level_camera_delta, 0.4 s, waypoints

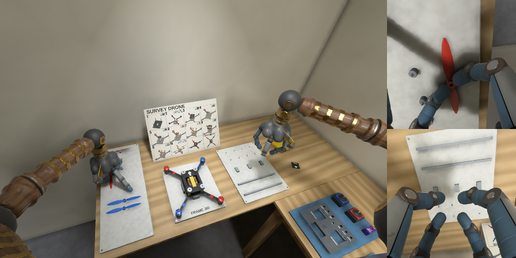R 394 662 599, 0 100 0, -83 0 55, 38, tips 0 -29 179, 29 0 179, 0 29 179, -29 1 179. L -381 853 538, 0 100 0, -54 0 -84, 14, tips 0 16 162, 145 0 159, 0 -17 162, -146 0 158. Base. Camera 852, 4 68 74, 100 -6 0

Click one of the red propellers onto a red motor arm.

R500500500500500500501t500499500i501500500m500501500r500500500 L500503500500500500494t500497499i497500503m500505498r504500504 B500500500
